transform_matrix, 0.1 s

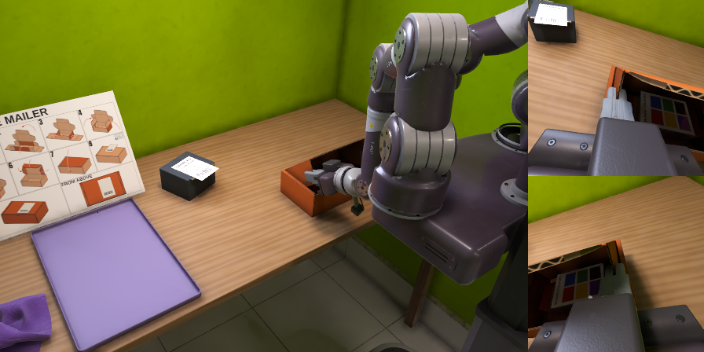R 418 -101 115, 90 -1 -43, -5 -100 -7, 2. L 416 101 116, 91 4 -41, 7 -100 6, 2. Base. Camera -339 771 790, 68 -47 -56, -55 -83 2
right matrix: 0.427 -0.047 0.903 0.418 -0.079 -0.997 -0.015 -0.101 0.901 -0.065 -0.429 0.115; gripper: 0.002
left matrix: 0.411 0.066 0.909 0.416 0.079 -0.996 0.036 0.101 0.908 0.056 -0.414 0.116; gripper: 0.002
base: 0.000 0.000 0.000

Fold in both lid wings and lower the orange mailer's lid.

right matrix: 0.367 -0.032 0.930 0.414 -0.060 -0.998 -0.010 -0.102 0.928 -0.052 -0.368 0.106; gripper: 0.004
left matrix: 0.352 0.051 0.935 0.412 0.066 -0.997 0.030 0.102 0.934 0.051 -0.354 0.106; gripper: 0.004
